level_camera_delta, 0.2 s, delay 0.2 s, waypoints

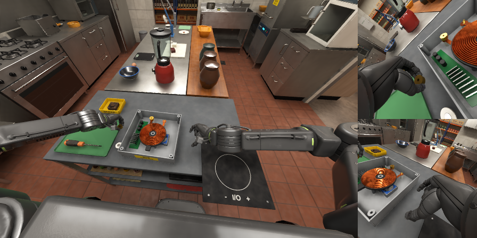R 60 476 270, -43 90 -2, -6 -1 100, 40, tips 12 3 105, 13 75 105, 5 36 62, -8 34 56, -17 33 50. L -320 533 370, -1 100 0, -11 0 -99, 17, tips 13 -24 104, 20 -54 105, 5 -54 105, -8 -34 48, -18 -34 43. Base. Head 6 52. Camera 629, 0 78 62, 100 0 0

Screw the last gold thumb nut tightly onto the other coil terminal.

R501500501500501500499t500501500i500500500m500500499r501500500l500500500 L589482530499439500485t502482493i499510497m500510496r500500500l501501501 B500500500
